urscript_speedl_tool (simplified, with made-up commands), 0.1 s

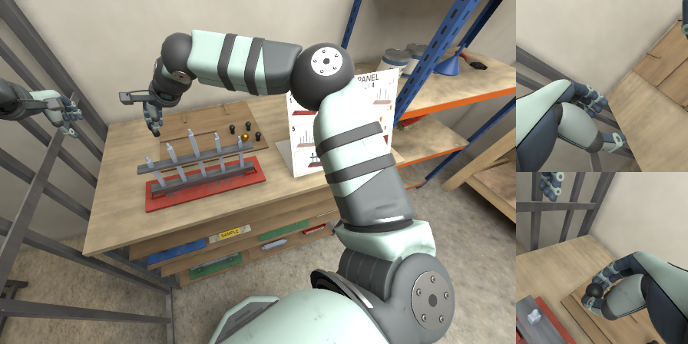R -283 342 430, -32 93 -17, -56 -4 83, 19, tips 13 22 104, 18 53 106, 4 53 105, -10 47 102. L -437 303 383, 0 99 16, 31 15 -94, 46, tips 13 -10 104, 18 -68 105, 3 -68 105, -11 -69 102. Base. Head -30 52. Camera 575, 0 78 62, 100 0 0

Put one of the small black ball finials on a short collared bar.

right: speedl(in_tool([0.117, -0.110, 0.048, -0.12, -0.12, 0.22]), a=5)
right: rq_move(243)
right: set_thumb([0.000, 0.000, 0.000])
right: set_index([0.000, 0.000, 0.000])
right: set_middle([0.000, 0.000, 0.000])
right: set_ring([0.000, 0.000, 0.000])
left: speedl(in_tool([0.000, 0.000, 0.000, 0.00, 0.00, 0.00]), a=5)
left: rq_move(111)
left: set_thumb([0.000, 0.000, 0.000])
left: set_index([0.000, 0.000, 0.000])
left: set_middle([0.000, 0.000, 0.000])
left: set_ring([0.000, 0.000, 0.000])
set_base([0.000, 0.000, 0.00])
set_head([0.00, 0.00])
